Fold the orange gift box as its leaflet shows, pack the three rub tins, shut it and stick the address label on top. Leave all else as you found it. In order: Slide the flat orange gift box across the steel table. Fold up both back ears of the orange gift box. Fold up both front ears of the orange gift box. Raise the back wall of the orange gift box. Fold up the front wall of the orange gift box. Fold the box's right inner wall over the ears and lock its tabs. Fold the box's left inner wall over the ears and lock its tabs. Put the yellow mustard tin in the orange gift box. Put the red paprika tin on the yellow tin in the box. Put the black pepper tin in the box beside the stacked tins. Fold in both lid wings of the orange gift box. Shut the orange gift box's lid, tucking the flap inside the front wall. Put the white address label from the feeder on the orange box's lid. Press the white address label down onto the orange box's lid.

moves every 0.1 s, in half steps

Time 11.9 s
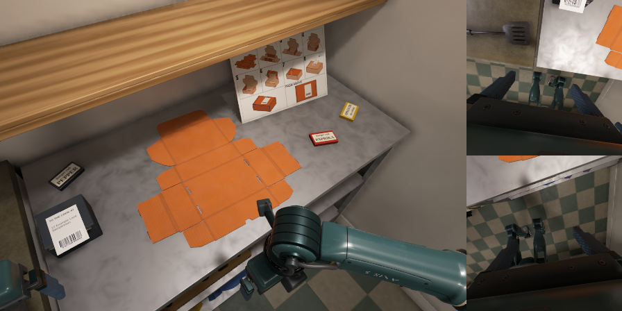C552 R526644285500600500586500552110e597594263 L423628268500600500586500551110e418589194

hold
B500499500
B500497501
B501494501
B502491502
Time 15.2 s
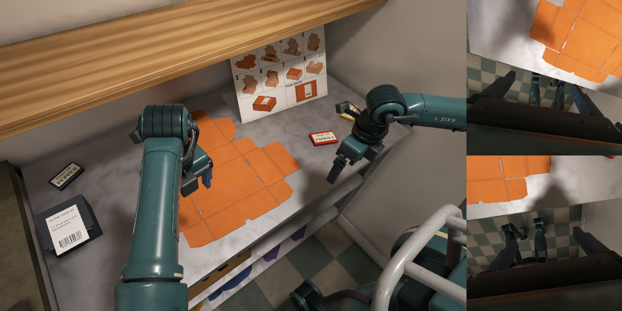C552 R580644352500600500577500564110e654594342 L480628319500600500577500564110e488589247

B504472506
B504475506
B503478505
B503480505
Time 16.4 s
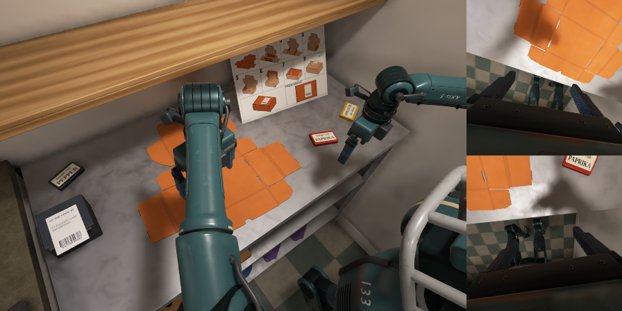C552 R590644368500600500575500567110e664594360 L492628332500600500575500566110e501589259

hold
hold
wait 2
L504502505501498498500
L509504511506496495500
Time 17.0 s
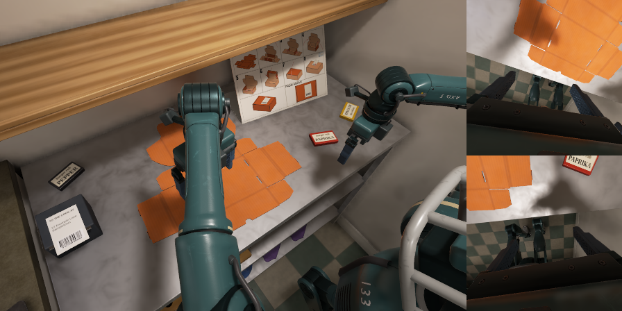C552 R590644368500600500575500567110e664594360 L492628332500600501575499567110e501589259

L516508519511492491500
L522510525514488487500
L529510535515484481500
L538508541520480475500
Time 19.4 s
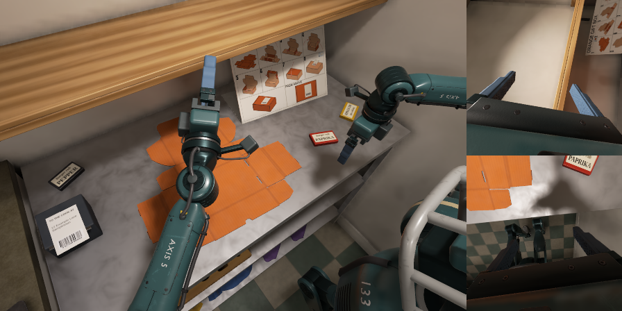C552 R590644368500600500575500567110e664594360 L493584363504474596489596526110e473623239

L408556453491474379500
L420570447492472385500
L432582441495470392500
L446600441490466403500
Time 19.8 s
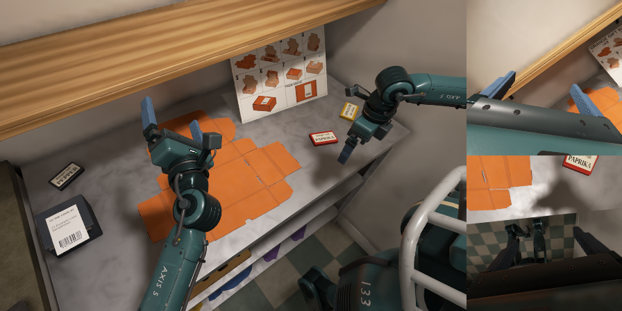C552 R590644368500600500575500567110e664594360 L474597352469493595564572526110e471631232

L458620444475466417500
L471628441463470431500
L481628433460474438500
L494618428461476444500
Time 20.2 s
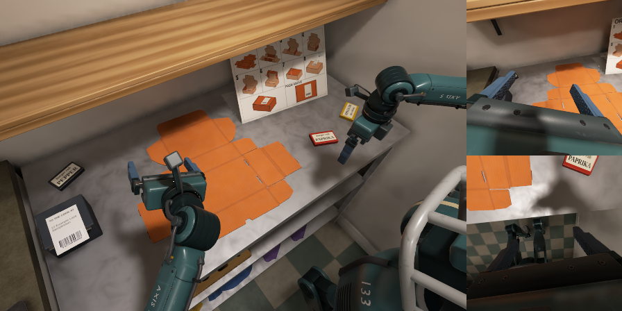C552 R590644368500600500575500567110e664594360 L466623339455534583588531535110e471634227

L508604425462478449500
L517590427462480457500
L520578429463482462500
L522564433467486467500
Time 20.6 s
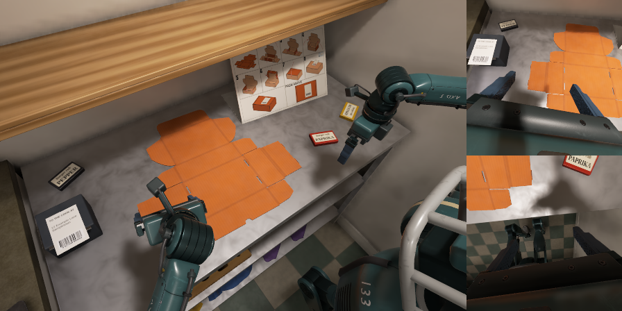C552 R590644368500600500575500567110e664594360 L468646322464572559589508545110e472636222

L522552440473488472500
L522540447477490477500
L520530458481494482500
L516522467483496486500
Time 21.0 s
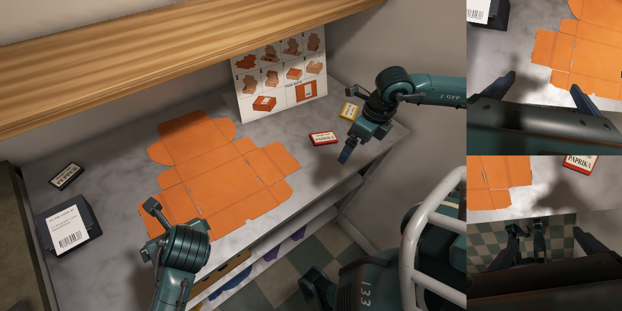C552 R590644368500600500575500567110e664594360 L473656310475587543587501550110e472637219

L510514478488498492500
L505508489493498495500
hold
L500500500
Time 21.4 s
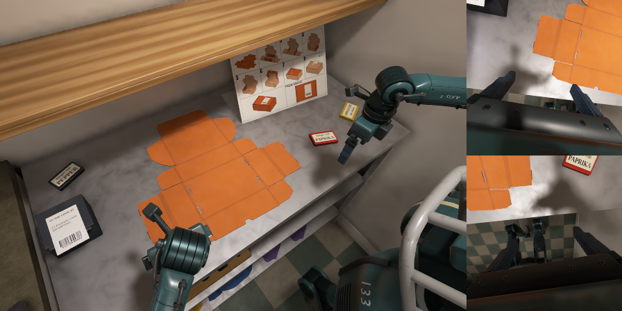C552 R590644368500600500575500567110e664594360 L474658307478590537586500551110e472637219

hold
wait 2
R498500499499502502500 L500500500
R496500499497504505500
R494500498496508509500
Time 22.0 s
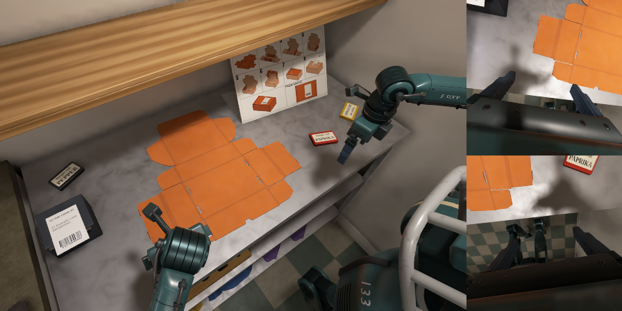C552 R590644368498600499575502566110e665595360 L474658307478590537586500551110e472637219

R491500499493514514500e518508495
R486498495491520520500e523510494
R481496496487524525500e527516497
R476492496481528531500e531520497
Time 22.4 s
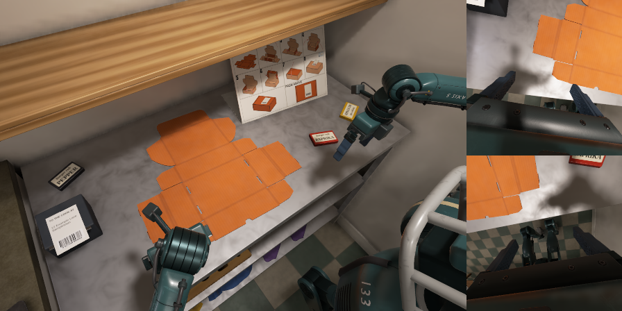C552 R587644367484598494582517554110e669597359 L474658307478590537586500551110e472637219

R473488496476532535500e536526498
R468482497474536538500e538530497
R464474499469538542500e538536497
R462464503464542545500e543542498
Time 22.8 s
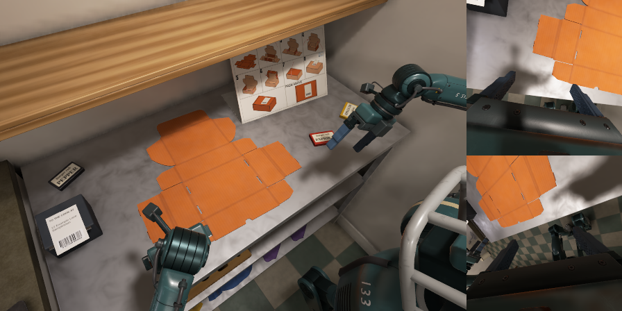C552 R580640367454587483583549526110e677603358 L474658307478590537586500551110e472637219

R461454507457546548500e542548500
R462444513450546551500e540552501
R463436518441546554500e538560505
R470428526434546554500e533566508
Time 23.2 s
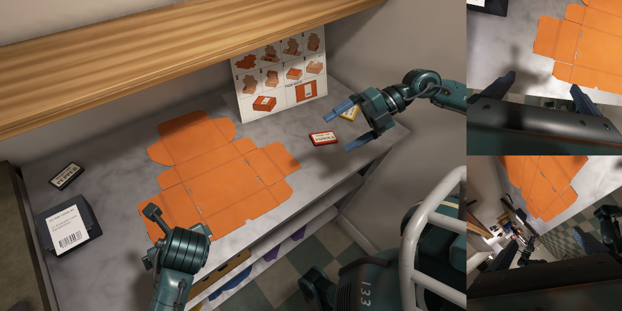C552 R572628369420555477560577476110e685614359 L474658307478590537586500551110e472637219

R476422535425544555500e528570509
R482420544421540555500e520570514
R487422554412536556500e512572518
R494430561406530554500e504576522
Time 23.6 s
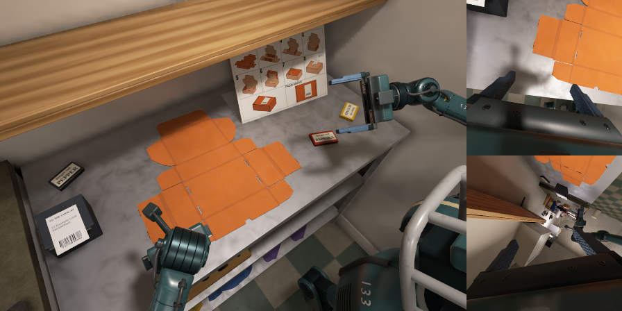C552 R568611378401506486515559421110e690629361 L474657307478590537586500551110e472637219

R498442569400526553500e496580527
R498456574395520549500
R493476573392514547500
R485498570390508543500
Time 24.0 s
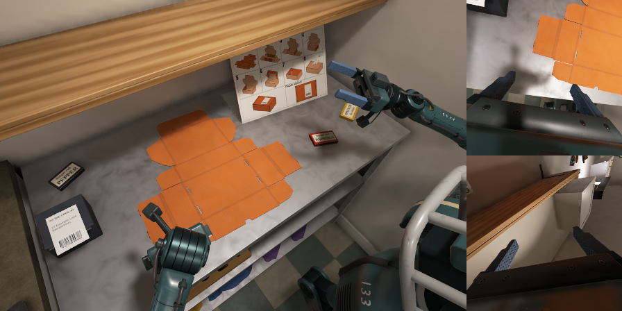C552 R567602393406469512492486401110e687644368 L474657307478590537586500551110e472637219

R476518563391504539500e454564541
R461534549388498535500e443554543
R447548534383494531500e435542545
R437552517383492528500e425528545
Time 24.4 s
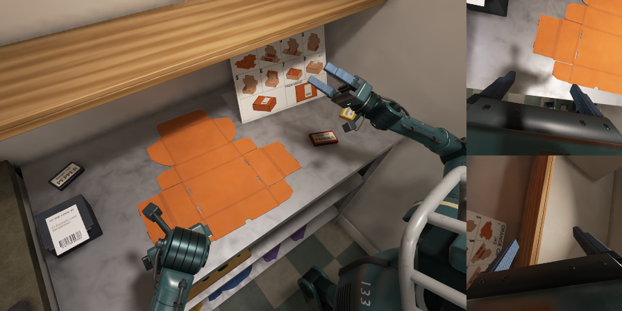C552 R561607403413466536504423436110e675656377 L474658307478590537586500551110e472637219

R431548501387490526500e422512543
R435538489394488524500e423500537
R442528482404490523500e431490530
R447516478411494523500e436480526
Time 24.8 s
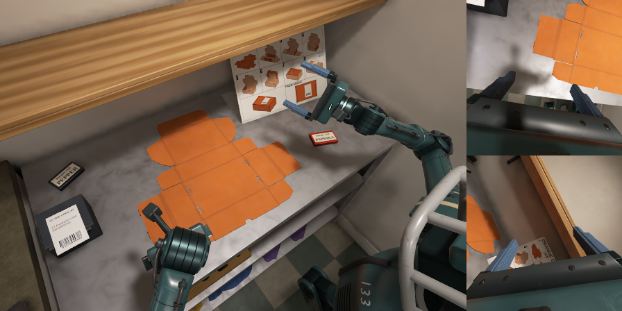C552 R546616403414486549523404513110e659657385 L474658307478590537586500551110e472637219

R452508474416496522500e439470521
R458506473421498519500e444470517
R463508472427502515500e449466514
R469518474427506510500e454460510
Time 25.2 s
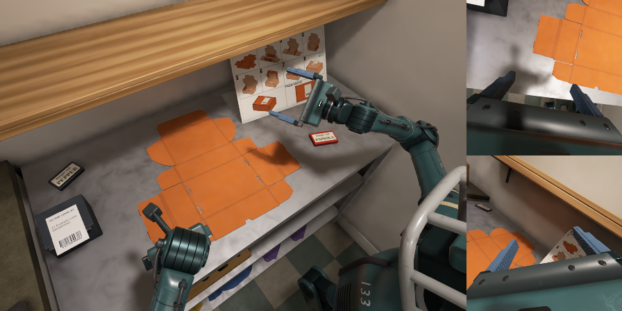C552 R535618397413507549535438570110e646651389 L474658307478590537586500551110e472637219

R481534475428512502500e467458506 Le500500500
R495556479427518493500e476460503
R511574484430526485500e483462500
R527586485435532477500e487462498
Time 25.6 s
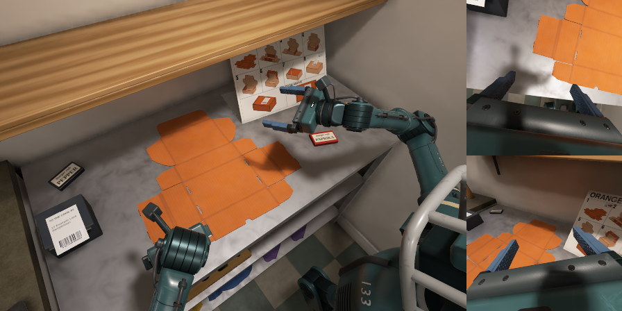C552 R534630392421536549545480587110e641642390 L474658307478590537586500551110e472637219

R544586486442534472500e497468498
R552576488449534472500e501468496
R558568487456536472500e505470496
R558558487463534472500e502476497
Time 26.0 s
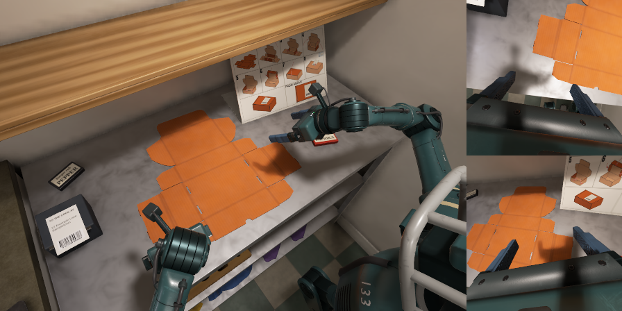C552 R544647389444569546565502576110e641635389 L474658307478590537586500551110e472637219

R556546485469532474500e502478497
R552536488474528477500e502482497
R548528487479524481500e501484496
R540520488485520483500e502486497
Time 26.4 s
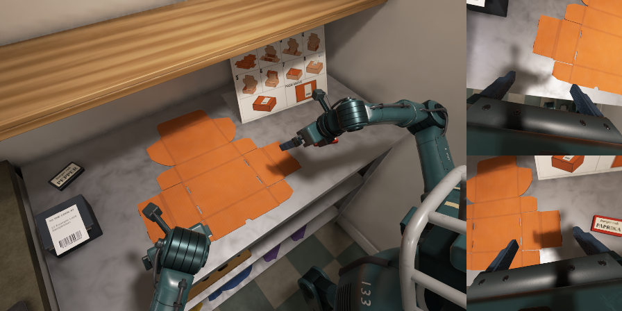C552 R556655387466585540580503560110e642632388 L474658307478590537586500551110e472637219

R533514491489518485500e499488497
R523510494492514490500e498494499
R515506496495508494500e500498500
R507504497e500498500
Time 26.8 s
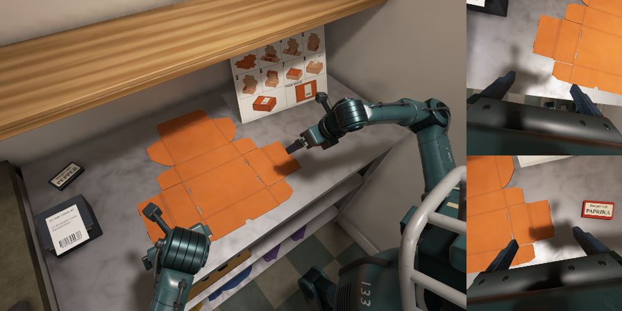C552 R561657385477590537586500552110e641630388 L474658307478590537586500551110e472637219

hold
hold
hold
R495504504500500500495 L495504511500500500494
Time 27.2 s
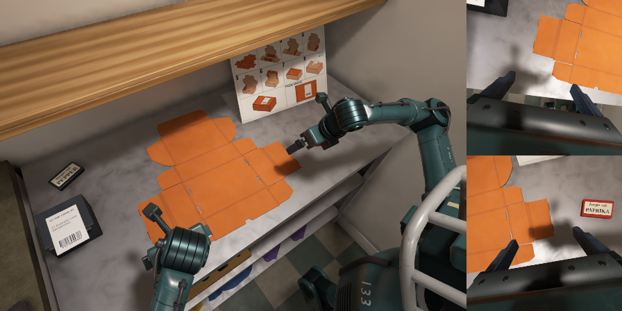C552 R561658385478590537586500551110e642630388 L474658307478590537586500551110e472637219

R488508511502500501482 L488508524502500501481
R476516520 L482514541
R470520526502500501481 L475518553503500502477
R466522528503500502500 L471520563
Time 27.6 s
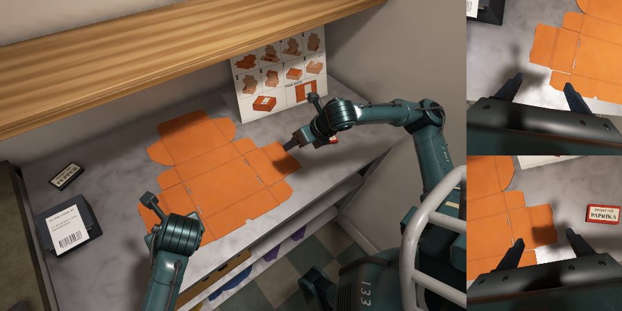C552 R556661390477590538586500551079e639631388 L470661317477589538586500551078e471637225

R465522529503500502481 L468522563503500502481
R465522529504500501500 L470522564503500502500
R465522529504500501481 L470522564505502503481
R463522528505500503500 L470520564
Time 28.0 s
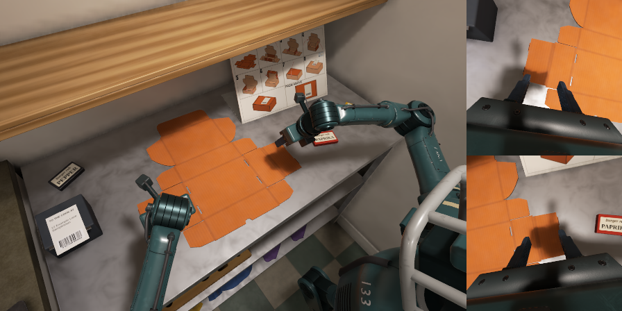C552 R548666396476588541586499551051e634633389 L463665331476588541586500551050e470639235

R465522529503500502481 L468520563503500502481e501502547
R465522529503500502500e478504500 L470520564505500503500e502504550
R465522529503500502482 L470520564505500503481e505504549
R465520529503500502500 L470520564505500503500
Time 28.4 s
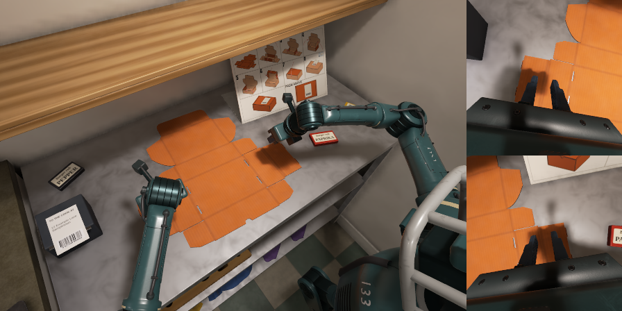C552 R542670401475587542586500551028e628635389 L458669343475587542586500551027e470640246

R466524528503500502482 L468520563503500502482
R470528526503500502500 L470526562503500502500
R476532525505502503486 L472530558505500503487
R481542524 L477544547
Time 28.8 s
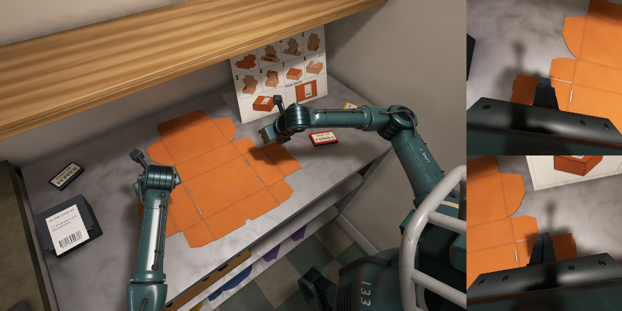C552 R535677408474585545586500550000e624638389 L450676357473585545586500551000e473643258

R486552520 L482556536
R490552515502500501500 L488560524502500501500
R493546510 L493552514
R498534503 L497536505
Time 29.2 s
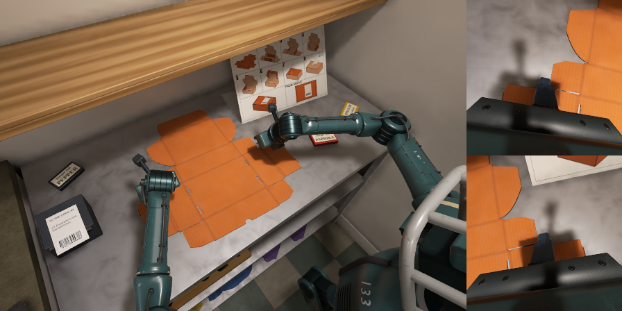C552 R533687411474585546587500550000e622643390 L448688362473585545586500551000e474648263

R500522500 L499520502
L500508500
R500506500
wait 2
R502506497 L502506494e497496493
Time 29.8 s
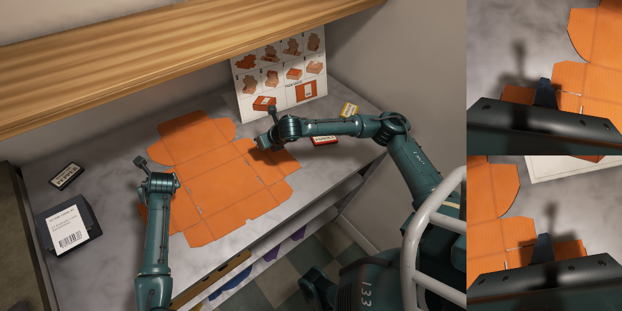C552 R533688411473585546587500550000e622644390 L448689362472585546586501551000e474650263

R506504492 L505504486e494492484
R515502479498498499500e512490501 L514504469
R522502464498496499500 L525504454498498499500
R526502455498496499500 L533504442498496499500
